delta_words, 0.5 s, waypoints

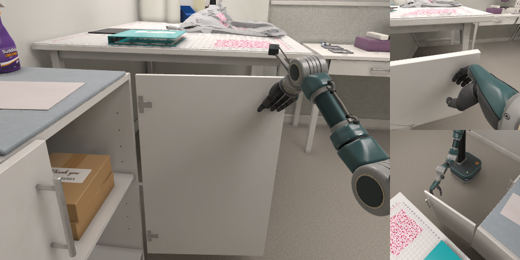R 225 301 875, -52 80 30, 51 0 86, 44, tips 15 17 125, 21 76 125, 4 76 126, -12 77 122, -27 79 110. Camera 1079, 1 41 91, 100 -2 0

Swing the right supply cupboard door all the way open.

R left 1 away 76 tipaway 1 ccw 1 tipleft 1 close 1t500500500i500500500m500500500r500500500l500500500
